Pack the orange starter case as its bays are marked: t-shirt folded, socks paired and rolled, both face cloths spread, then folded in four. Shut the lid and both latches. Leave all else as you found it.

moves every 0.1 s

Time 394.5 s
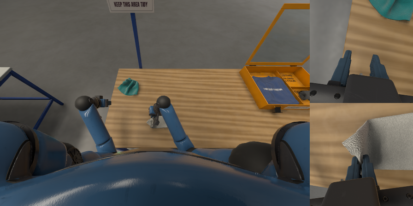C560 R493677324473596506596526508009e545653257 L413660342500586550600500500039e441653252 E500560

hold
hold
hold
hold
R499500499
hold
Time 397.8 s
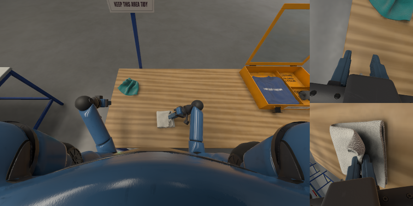C560 R526690326433574495574567506009e552653251 L413660342500586550600500500039e441653252 E500560

hold
R500500500500500500510
R501499500
R501499500499500500506
R502499500
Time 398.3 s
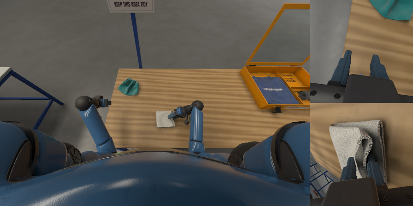C560 R526691326433574495574567505025e552653250 L413660342500586550600500500039e441653252 E500560

R503499500
R505499500
R507499501501500500500
R510500501501500499500
R512501501501500498500
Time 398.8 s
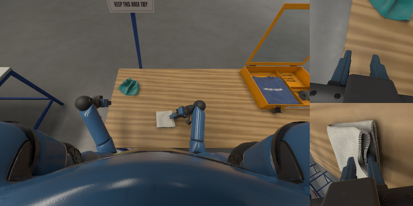C560 R530691326434575496575566506025e553653251 L413660342500586550600500500039e441653252 E500560

R513500501501500497500
R512500500502500497500
R509500500502500497500
R507500501502500496503
R504497501503500495500
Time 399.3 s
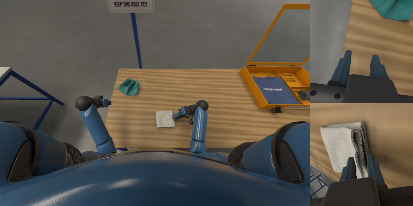C560 R536690327439579498579561508025e553653251 L413660342500586550600500500039e441653252 E500560

R501494500504500494508
R500491499505501493500
R499487499506501491508
R500484500507501490500
R500483500507501490500
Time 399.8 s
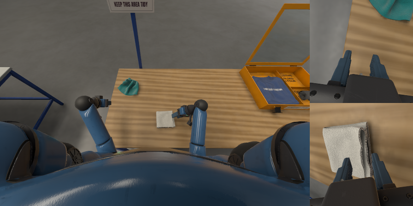C560 R536684327452587509588547513041e552653246 L413660342500586550600500500039e441653252 E500560

R500489500504501493500
hold
hold
hold
L500499500
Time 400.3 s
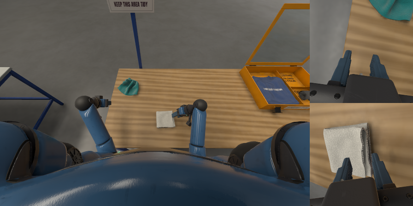C560 R536682327456589511590542513041e551653245 L413660342500586550600500500039e441653252 E500560

R500495500e500496500 L500495500e500496500
R500488500e500489500 L500488500e500489500
R500481500e500482500 L500481500e500482500
R500476499e500479500 L500476499e499479501
R500475499e500479501 L500475499e499479502
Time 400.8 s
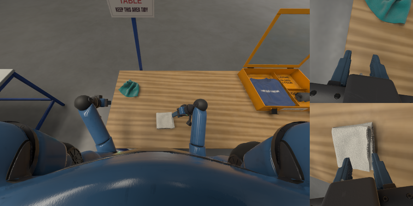C560 R536681327456589511590542513041e551655245 L413659342500586551600500500039e441654253 E500560

R500477500e500480501 L500477500e499480502
R500479500e500480500 L500479500e500480501
R500480500e500480500 L500480500e500480500
R500482500e500480499 L500482500e501480499
R500480500e500480500 L500480500e500480500
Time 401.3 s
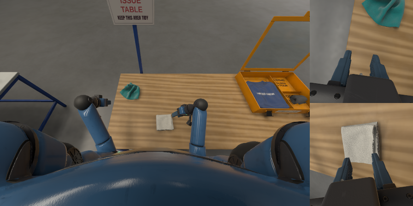C560 R536681327456589511590543513041e551655245 L413659342500586550600500500039e441654253 E500560

R500480500e500480500 L500480500e500480500
R500484500e500480498 L500484500e501480497
R500491500e500484497 L500492500e502485496
hold
hold
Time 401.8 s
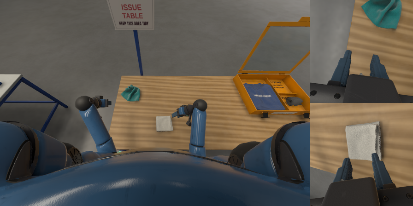C560 R536682327456589511590543513041e551653245 L413661342500586550600500500039e441653252 E500560

hold
hold
R498501500500500499503
R490510499499501495500
R482519498499501490507
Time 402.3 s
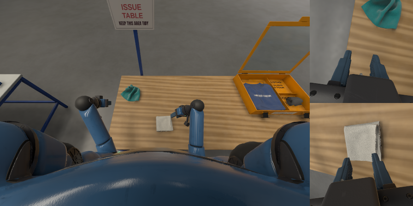C560 R533685327461592510592538512041e551653244 L413660342500586550600500500039e441653252 E500560

R478522498498501487500
R478522498498502487507
R479521499499502487500
R480521499498501488500
R481520499498501489500
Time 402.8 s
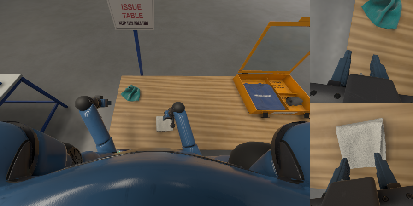C560 R522696326483598508598517509050e552653245 L413660342500586550600500500039e441653252 E500560

R481519498498501489500
R482517499499501489500
R482517499499501489500
R483516499499501489500
R484516499498501490500
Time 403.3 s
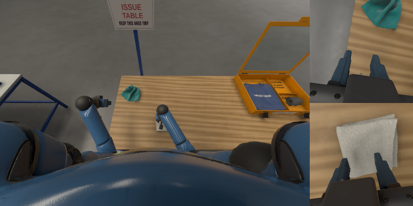C560 R511708325507600505600493506050e548653252 L413660342500586550600500500039e441653252 E500560

R484516499498501491500
R485515499498502491500
R485514499498502491500
R487512499499501491500
R492507499
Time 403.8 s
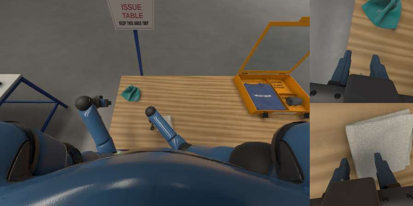C560 R504715325524597502597476504050e540651261 L413660342500586550600500500039e441653252 E500560

R497502499500500499500
L501499499
hold
R501500500
R501504500499500498500
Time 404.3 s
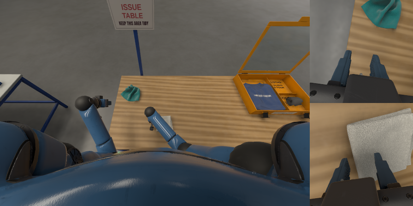C560 R503716325524597502597476504050e539651262 L413660342500586550600500500039e441653252 E500560

R502508500499500496500
R502509500500500496500
R502508499500501497500
R503506500500500498500
R503505500500500498500
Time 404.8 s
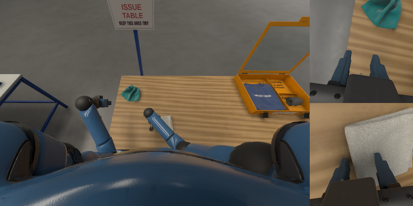C560 R505720325530595501595470504050e538651263 L413660342500586550600500500039e441653252 E500560

R502503500
R502501500500500500496
R502501500
R502501500500500500492
R502501500
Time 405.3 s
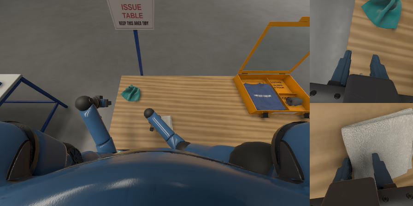C560 R506721325531595501595469504042e538651263 L413660342500586550600500500039e441653252 E500560

R502500500500500500493
R503500500
R502500500500500500494
R502501500
R502501500500500500494
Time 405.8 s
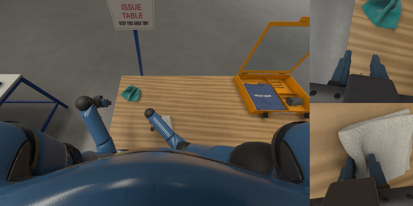C560 R507721325531595501595469504024e538651263 L413660342500586550600500500039e441653252 E500560

R502501499
R502501499500500500490
R502501500
R502501500500500500492
hold
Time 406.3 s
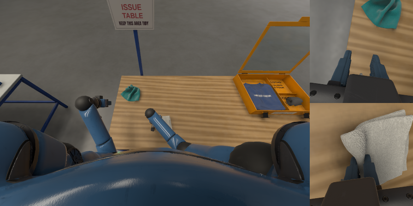C560 R508721325531595501595469504013e539651263 L413660342500586550600500500039e441653252 E500560

R501502500
R501502500500500501494
R502502500500500501494
hold
hold
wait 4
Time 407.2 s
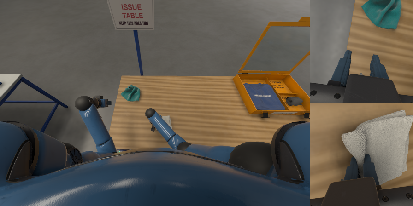C560 R508721325531595501595469504012e539651263 L413660342500586550600500500039e441653252 E500560

R502493499499499506500
R504485500499497512500
R505481500499495514500
R504481500499494512500
R503482500499494509500
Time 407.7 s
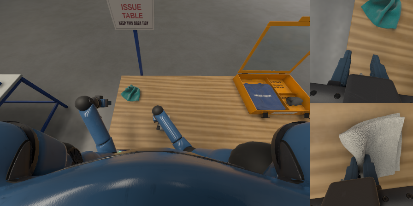C560 R510713325511599501599489512012e545653257 L413660342500586550600500500039e441653252 E500560

R503483501499493506500
R504484501500492503500
R504485501500492501500
R505486501500491500500
R505487502500489499500
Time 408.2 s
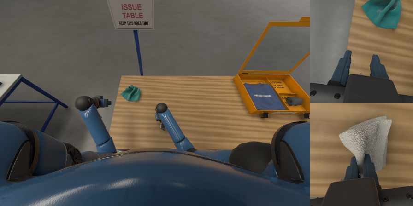C560 R512705325507600502596493528012e547653255 L413660342500586550600500500039e441653252 E500560

R506488502500488498500
R506488502501488498500
R506488502501487499500
R505489502500487499500
R506489503501487498500
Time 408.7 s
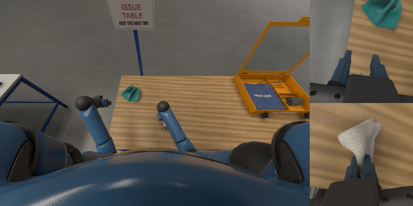C560 R515699327509600505588490547012e547653254 L413660342500586550600500500039e441653252 E500560

R506488503501487498500
R506488503501488498500
R507488504501489498500
R507488504502489498500
R506488504502489497500
